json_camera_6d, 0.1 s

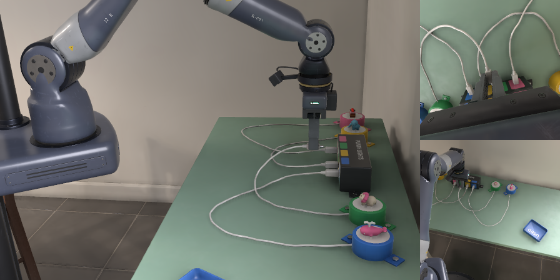R 223 5 1099, 5 93 37, 19 -37 91, 12. Base. Camera 492, -6 -93 -37
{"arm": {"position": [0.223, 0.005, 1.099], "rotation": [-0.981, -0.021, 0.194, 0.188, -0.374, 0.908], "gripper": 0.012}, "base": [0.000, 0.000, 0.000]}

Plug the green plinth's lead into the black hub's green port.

{"arm": {"position": [0.241, 0.018, 1.116], "rotation": [-0.981, -0.020, 0.194, 0.187, -0.378, 0.907], "gripper": 0.000}, "base": [0.000, 0.000, 0.000]}
